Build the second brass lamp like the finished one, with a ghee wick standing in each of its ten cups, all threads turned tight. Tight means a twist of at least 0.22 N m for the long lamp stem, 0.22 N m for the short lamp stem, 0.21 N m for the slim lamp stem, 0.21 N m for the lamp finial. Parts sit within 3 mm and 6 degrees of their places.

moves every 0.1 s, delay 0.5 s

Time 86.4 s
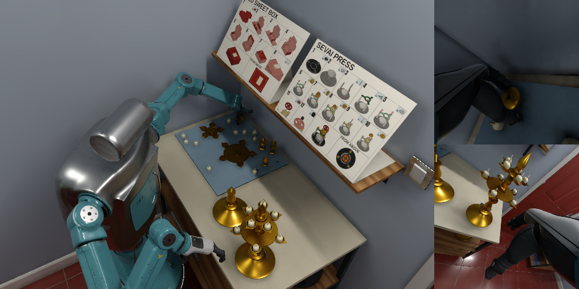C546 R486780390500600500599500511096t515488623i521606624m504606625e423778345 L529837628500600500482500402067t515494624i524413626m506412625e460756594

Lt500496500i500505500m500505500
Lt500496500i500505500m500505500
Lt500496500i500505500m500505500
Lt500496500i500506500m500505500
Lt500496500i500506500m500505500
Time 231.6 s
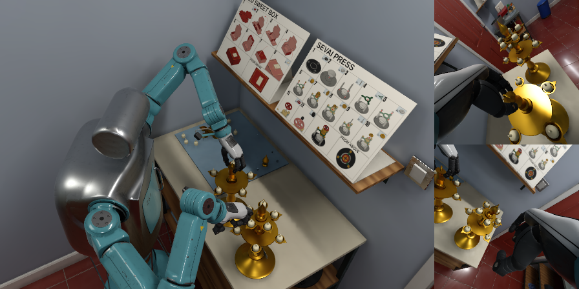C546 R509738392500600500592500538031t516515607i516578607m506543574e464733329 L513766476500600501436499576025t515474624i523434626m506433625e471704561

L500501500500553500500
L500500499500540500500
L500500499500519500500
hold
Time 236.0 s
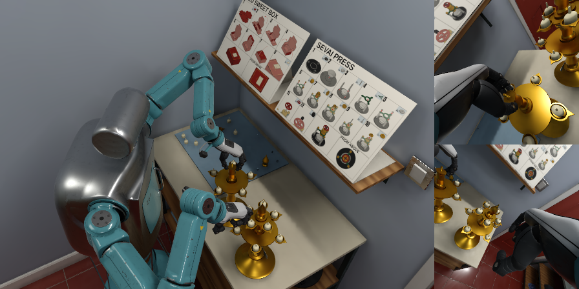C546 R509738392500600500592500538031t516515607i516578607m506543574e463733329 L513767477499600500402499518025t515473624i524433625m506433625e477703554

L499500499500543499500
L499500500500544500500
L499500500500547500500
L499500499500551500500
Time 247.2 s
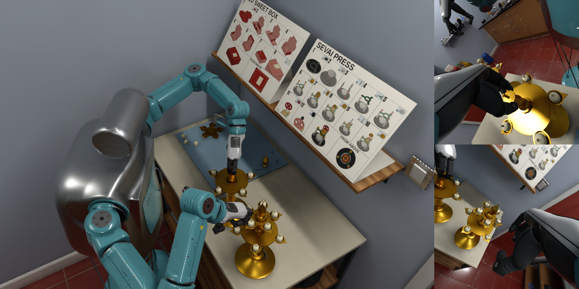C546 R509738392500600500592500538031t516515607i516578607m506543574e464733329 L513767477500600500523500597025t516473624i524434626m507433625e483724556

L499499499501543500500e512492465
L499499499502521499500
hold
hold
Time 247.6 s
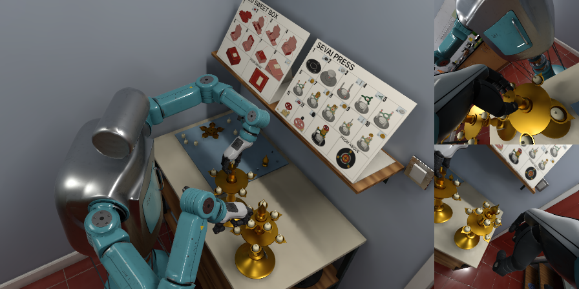C546 R509738392500600500592500538031t516515607i516578607m506543574e464733329 L513767477500600499587500549025t516473624i524434626m507433625e494725538

Lt498486496
L499499500501500500500t499490498i499505499m500504499
L499499500501497500500t500497500i500502500m500501500
L499499500501490500500t500501500i500499500m500499500
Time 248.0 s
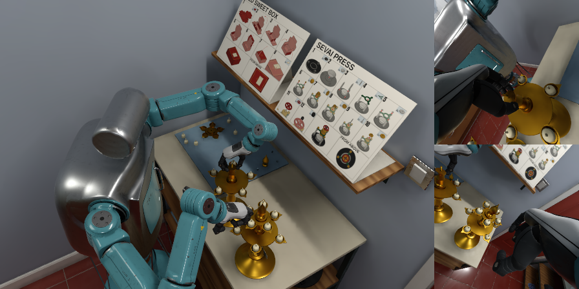C546 R509738392500600500592500538031t516515607i516578607m506543574e464733329 L513767476500600499600500503025t516473625i524435626m507433625e496723529

L499499500501472500500t500501500i500499500m500499500
L500500500500454500500t500501500i500498500m500498500e486499536
L500500501500445500500t501501500i500497500m500497500
L500500501500444500500t501502500
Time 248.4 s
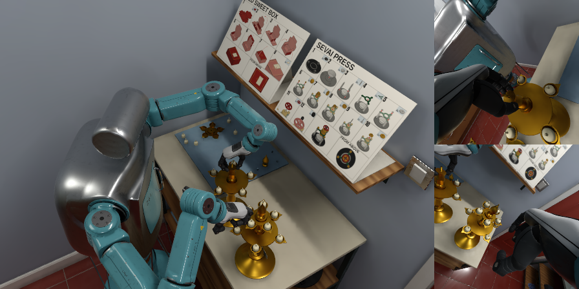C546 R509738392500600500592500538031t516515607i516578607m506543574e464733329 L513767477500600499600500505026t516474625i524434626m507433625e496723529

L500500501500444500500m500499500e472496544
L500500501500444500500i500497500
L500499501499445500500t499500499i499498499e470488534
L500500500499446500500t499499499i499499499
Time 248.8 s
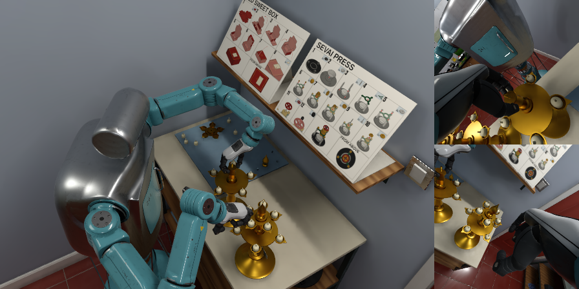C546 R509738392500600500592500538031t516515607i516578607m506543574e464733329 L513767476500600500581500559030t516477625i525432626m507431625e491723542

L500500500499451500500e477480517
L499500500499456499500i500501500
L499499500500458499500t499500500
L499500500500459500500
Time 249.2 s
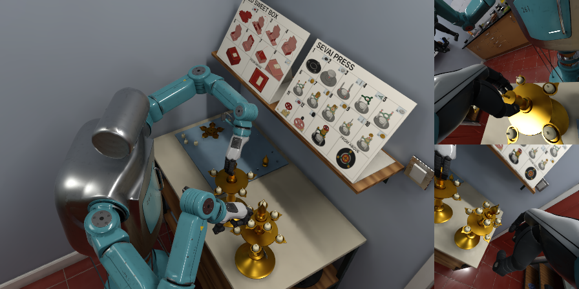C546 R509738392500600500592500538031t516515607i516578607m506543574e463733329 L513767477500600501513499599034t516478625i524429626m507430625e479720559

L500500499500459500500
L500500499500455500500e514494485
L500500500499448500500
L501500500499444500500
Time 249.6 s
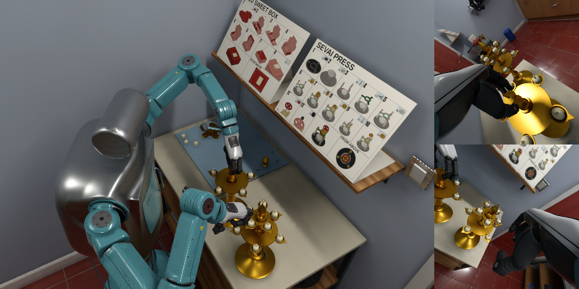C546 R509738392500600500592500538031t516515607i516578607m506543574e464733329 L513767477500600501448500585033t516477624i524429625m507430625e472712563

L501499499500444500500
L501499499501458499500
L500500500501480499500
hold
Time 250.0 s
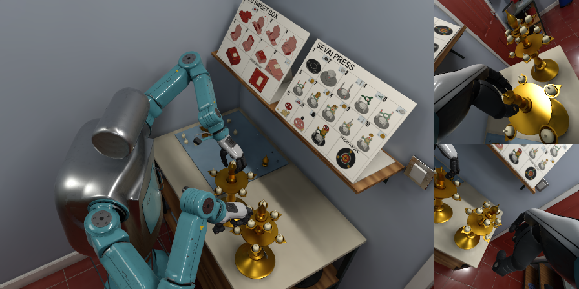C546 R509738392500600500592500538031t516515607i516578607m506543574e463733329 L512767477499600500406499535033t515477624i524430625m507430625e477708557

hold
hold
L500500499t500497500i500503500m500503500
L500500500500502500500t500496500i500504500m500505500
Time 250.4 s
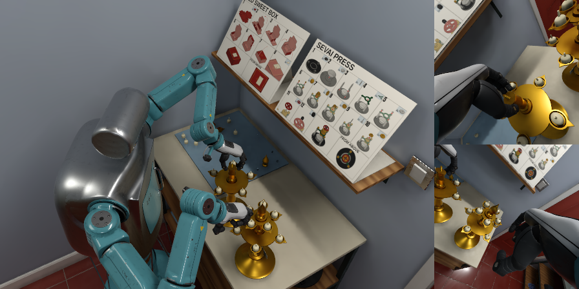C546 R509738392500600500592500538031t516515607i516578607m506543574e463733329 L513767476501600500403501477033t515477624i524430625m507430625e485704543

L500500500500506500500t500496500i500504500m500505500
L500500500500512500500t500501500i500505500m499500500
L500500500500528501500t500497499i500501499m499502499e486508526
L499501500500544501500t500491498i499502499m500504498
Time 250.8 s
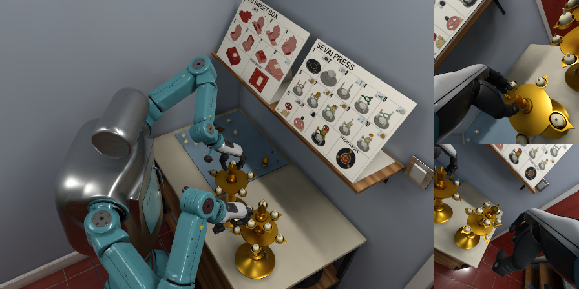C546 R509738392500600500592500538031t516515607i516578607m506543574e463733329 L513767476501600500403501477031t515477624i524430625m507430625e486703542

L499500501500552500500t501486497i499504499m500506498e473517542
L500500501499552500500t500488497i499505499m500506498
L500499500499548500500i499507499m500507498
L500499500499545500500
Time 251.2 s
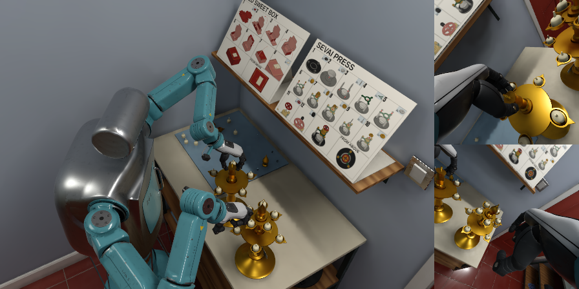C546 R509738392500600500592500538031t516515607i516578607m506543574e463733329 L513767476500600500400500499028t515476624i524434625m506433625e483705548

L501500500499543500500t499490498
L501500500500543499500
L500500500500544499500
L500500500500548500500
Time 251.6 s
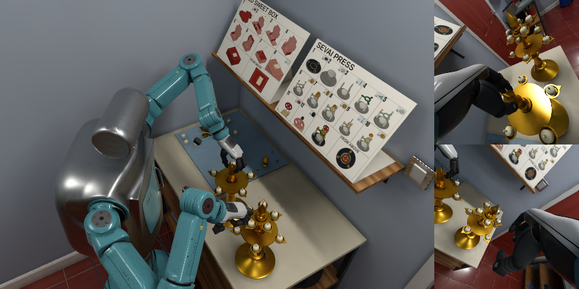C546 R509738392500600500592500538031t516515607i516578607m506543574e463733329 L512767477500600501425499566025t516473624i524433625m506433625e474712562

L501500500500553500500
L500500500500556500500
L500500500500556500500e530505462
L500500499500556500500t498488497i500505498
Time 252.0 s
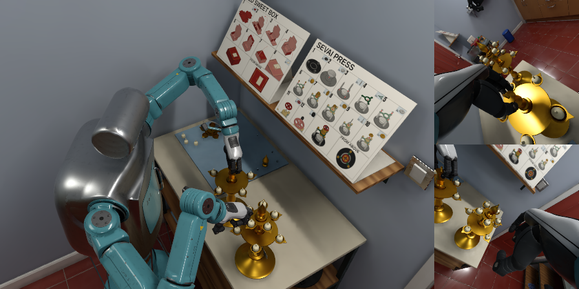C546 R509738392500600500592500538031t516515607i516578607m506543574e463733329 L513767477500600501479500598025t516474624i523434625m506434625e475718563

L500500499501556500500
L500500499501556499500e522500454
L500500499501555499500e517494456
L499499499501539500500
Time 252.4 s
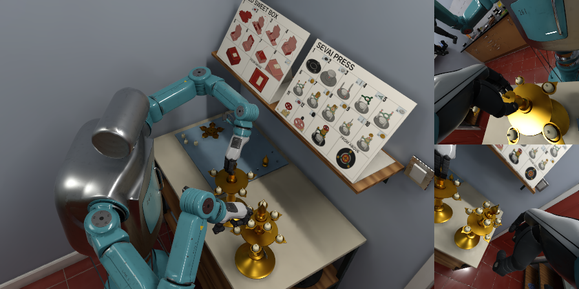C546 R509738392500600500592500538031t516515607i516578607m506543574e464733329 L513767477500600500554500584025t516474624i523434626m506434625e486723551

L499499499501518500500
hold
hold
hold
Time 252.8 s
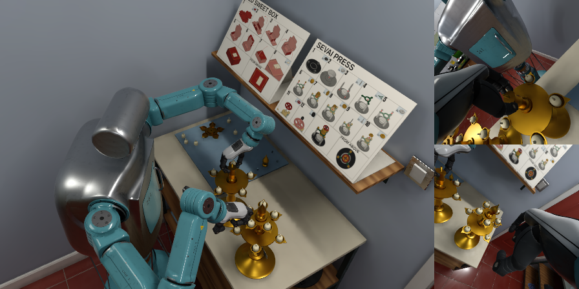C546 R509738392500600500592500538031t516515607i516578607m506543574e464733329 L513767477500600499598500519025t516474624i524434625m506434625e495724533

L500500499500500500500
hold
hold
hold
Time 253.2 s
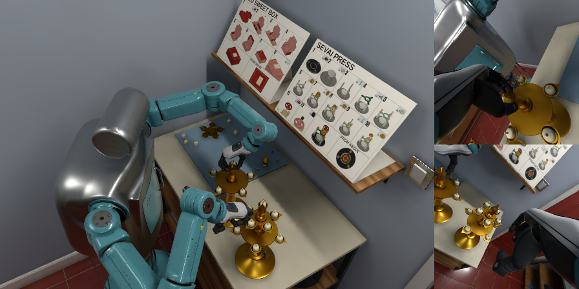C546 R509738392500600500592500538031t516515607i516578607m506543574e464733329 L513767477500600499600500503025t516474624i524434625m506434625e496723529

L499499500501497499500t498491498i499504499m500504498
L499499500502491499500t499497500i500501500m500501500
L499500500502474499500t500501500i500499500m500499500
L500500500501455500500t501501500i500498500m500499500e487499534
L500500501500446500500t501501500i500498500m500498500
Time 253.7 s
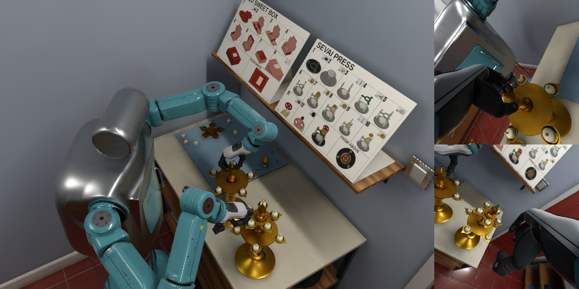C546 R509738392500600500592500538031t516515607i516578607m506543574e464733329 L513767477499600498600501503025t516474624i524434625m506434625e496724529

L500500501500444500500t501501500i500498500m500498500
L500500501500444500500i500499500e472497545
L500499501500444500500m500498500
L500500501499445500500i500499500e469490536
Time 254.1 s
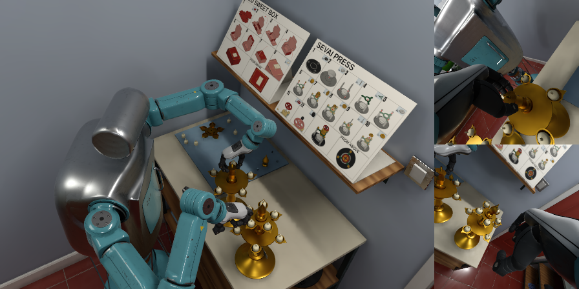C546 R509738392500600500592500538031t516515607i516578607m506543574e463733329 L513767476500600500592500539029t515476625i525433625m506433625e494724537

L500500500499447499500
L499500500499450499500i499499500e476480518
L499499500499454500500
L500499500499457500500
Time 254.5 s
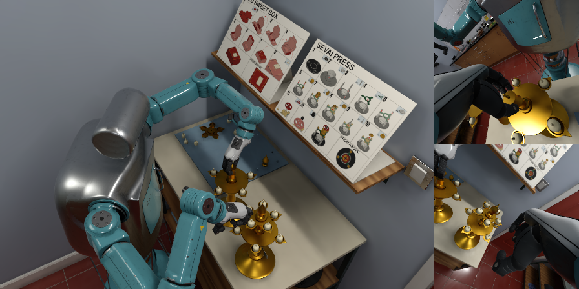C546 R509738392500600500592500538031t516515607i516578607m506543574e464733329 L513767477500600501535499594031t515477625i525431625m507430626e483722555

L500500500500458500500
L500500499500457500500
L500500500500453500500e514496486
L500500500500448500500
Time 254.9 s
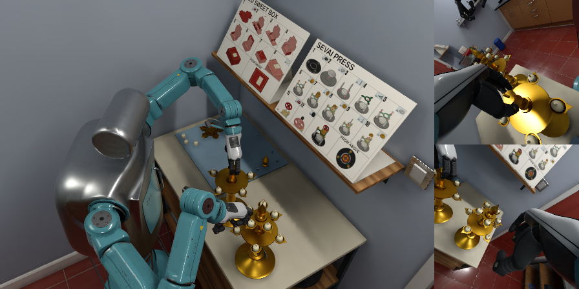C546 R509738392500600500592500538031t516515607i516578607m506543574e464733329 L513767477500600501463500593032t515477625i524430625m507429626e473715564

L501500499499445500500
L501499499500444499500
L500499500501460499500
L499500500501482499500
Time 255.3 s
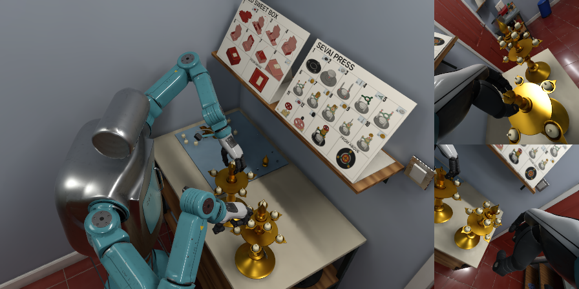C546 R509738392500600500592500538031t516515607i516578607m506543574e464733329 L513767477500600501415499552032t515477625i524430625m507429626e475710560

hold
hold
hold
hold
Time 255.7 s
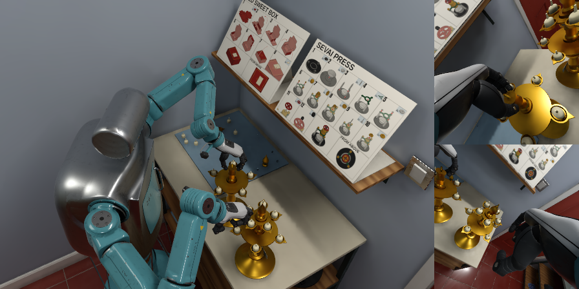C546 R509738392500600500592500538031t516515607i516578607m506543574e464733329 L513767476500600500402500482032t515477625i524430625m507429626e485706545

L500500500500501501500t500498500m500502500
L500500500500503501500t500494500i500504500m500506500e498498502
L500500500500505500500e497499505
L500500500500511500500t499500500i500504501m500506500e494500509
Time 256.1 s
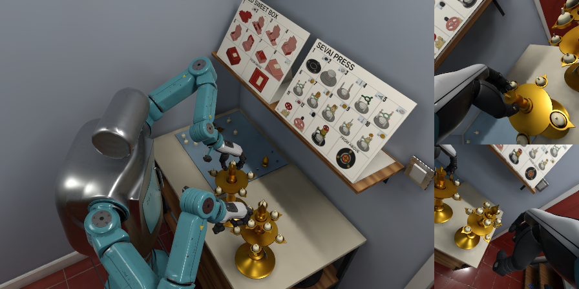C546 R509738392500600500592500538031t516515607i516578607m506543574e464733329 L513767477501600500402501479032t515477625i524430625m507429626e486705543

L500500500500528500500t500496499i500501500m500502499
L500500500500545500500t500491498i500502499m500504498
L499500501500551500500t501485496i499504498m500506497
L500500500499551500500i499505498e476518533
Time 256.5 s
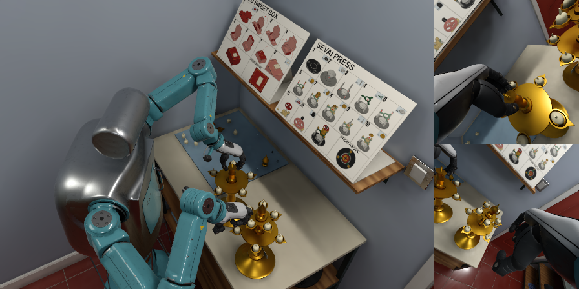C546 R509738392500600500592500538031t516515607i516578607m506543574e464733329 L513767477500600500402500483027t516474625i524432625m507433626e485705544

L500500500499548500500i499507498m499508497
L500499500499546500500
L500499499500545500500t500488497
L500499499500544499500e507518499
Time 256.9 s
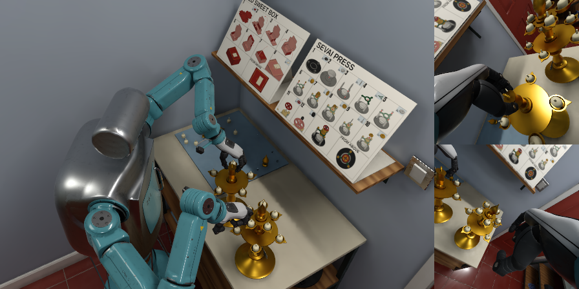C546 R509738392500600500592500538031t516515607i516578607m506543574e463733329 L513767477500600501407500537025t516473624i524432625m507433626e477711558

L500499499500545499500e514527493
L500499500500548500500
L500499500500552500500
L499499500500555500500
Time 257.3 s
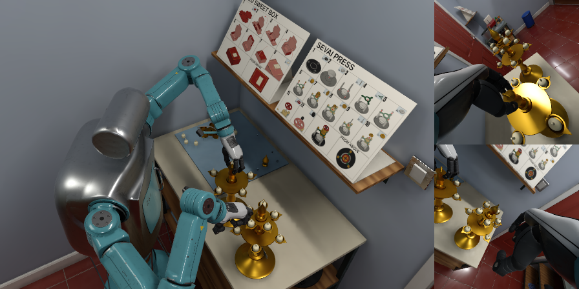C546 R509738392500600500592500538031t516515607i516578607m506543574e464733329 L513768477499600500451499587024t516472624i524432625m506434625e473717564

L499499500500556500500e529504462
L499499500500556500500t499487497
L499499500500555500500e525495455
L499499500501555500500
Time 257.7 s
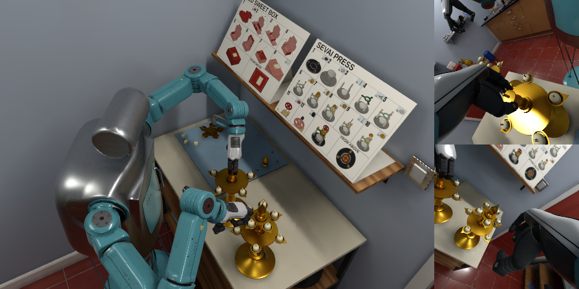C546 R509738392500600500592500538031t516515607i516578607m506543574e464733329 L513768477500600500519500598024t516472624i524432625m506434625e481726558

L499499500501554499500e516486457
L499499500501537499500
L499499500501516499500
hold
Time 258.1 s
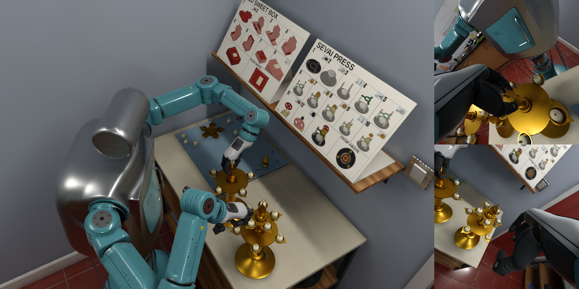C546 R509738392500600500592500538031t516515607i516578607m506543574e464733329 L513768477500600499584501554025t515473624i524433625m505434625e492727541

hold
hold
L499499501501497500500t500491498i500503500m501504499
L499499501501491500500t500498500i500501500m500501500e497495507
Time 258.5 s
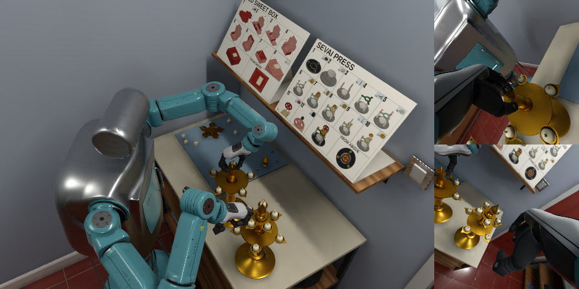C546 R509738392500600500592500538031t516515607i516578607m506543574e464733329 L513768476500600499600500503025t515473625i524433625m506434625e496724529

L499499501500473499500t500501500i500499500m500499500
L499500501500455499500t500501500i500498500m499499500
L500500501500446500500t501501500i500497500m500498500e481499543
L500500501500444500500t501501500m500497500
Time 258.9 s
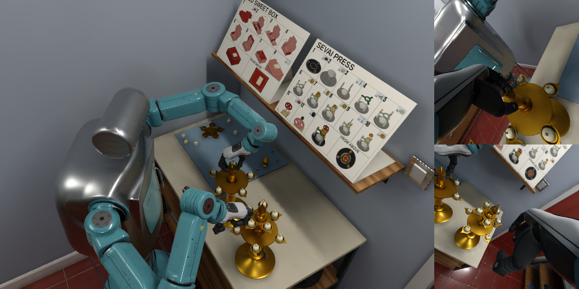C546 R509738392500600500592500538031t516515607i516578607m506543574e464733329 L513768477500600500600500504025t515474625i524433625m506434625e496724529

L500500501500444500500i500499500
L500501501500444500500i500501500e470494541
L501500501499443500500i500501500m500499500
L500500500499444500500i500499500
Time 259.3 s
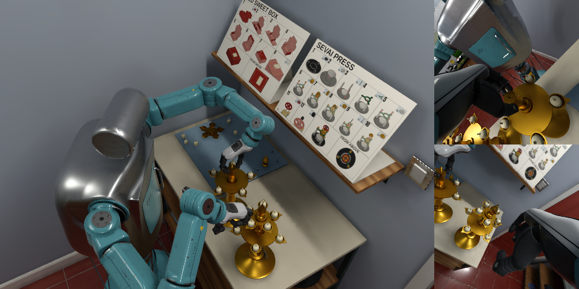C546 R509738392500600500592500538031t516515607i516578607m506543574e464733329 L513767477500600500583500556030t514476625i524431625m505433626e492723541

L499500500499449499500i500499500e475481520
L500499500499455499500
L500499499499458499500e489481504
L500500500499458500500t500500499m501500499
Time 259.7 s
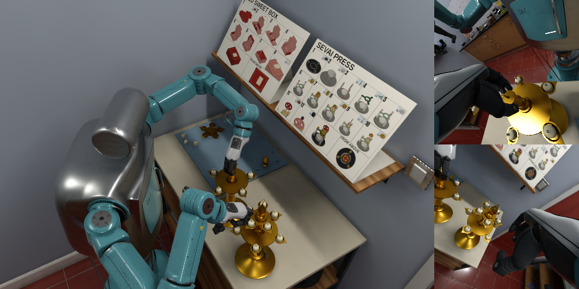C546 R509738392500600500592500538031t516515607i516578607m506543574e463733329 L513768477500600501516499599032t515477625i524431625m506430626e480720558

L499500500499457500500e503491494
L499500499499453500500e514497485
L500500499500450500500
L501499499500447500500
